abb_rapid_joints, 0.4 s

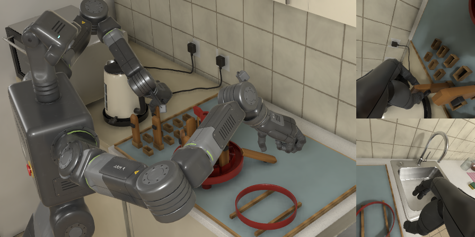R joints 139 68 -121 108 -97 70 -111, 480 -345 316, 11 23 -97, 91 -42 0, 59, tips 15 10 125, 23 84 125, 6 83 126, -10 40 66, -22 39 59. L joints 115 42 -130 130 58 -95 94, 382 280 127, -14 48 -86, -96 -27 0, 2, tips 15 -33 125, 16 -56 126, 6 -43 74, -10 -40 66, -21 -39 59. Torso joints 379. Base. Camera -188 -1380 1186, 31 79 -53, 91 -40 -7
T_ROB_R: MoveAbsJ [139.1,68.4,-121.3,108.3,-96.8,70.1,-111.0], vmax, fine, tool0;
T_ROB_R: g_MoveTo 58.5;
T_ROB_R: Set_thumb [14.7,9.9,124.6];
T_ROB_R: Set_index [23.3,83.7,125.5];
T_ROB_R: Set_middle [6.0,83.1,125.8];
T_ROB_R: Set_ring [-10.0,40.2,65.6];
T_ROB_R: Set_little [-21.6,39.0,59.2];
T_ROB_L: MoveAbsJ [115.4,42.1,-129.6,130.3,57.8,-95.0,94.2], vmax, fine, tool0;
T_ROB_L: g_MoveTo 1.7;
T_ROB_L: Set_thumb [15.0,-32.8,124.6];
T_ROB_L: Set_index [16.0,-55.9,125.9];
T_ROB_L: Set_middle [6.2,-43.2,73.9];
T_ROB_L: Set_ring [-10.0,-40.1,65.7];
T_ROB_L: Set_little [-21.2,-39.3,59.4];
Set_torso [379.3];
Set_base [0.0,0.0,0.0];

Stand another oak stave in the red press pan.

T_ROB_R: Set_thumb [14.7,10.2,124.6];
T_ROB_R: Set_middle [6.0,82.8,125.8];
T_ROB_R: Set_ring [-10.1,40.2,65.6];
T_ROB_R: Set_little [-21.1,39.0,58.9];
T_ROB_L: MoveAbsJ [116.8,42.4,-128.7,130.6,59.2,-95.6,93.2], vmax, fine, tool0;
T_ROB_L: g_MoveTo 0.0;
T_ROB_L: Set_thumb [16.9,-48.7,118.9];
T_ROB_L: Set_index [19.0,-42.1,120.4];
T_ROB_L: Set_middle [6.5,-43.2,68.6];
T_ROB_L: Set_ring [-9.9,-40.1,61.3];
T_ROB_L: Set_little [-20.3,-39.9,55.6];
Set_base [-0.1,-0.1,0.0];
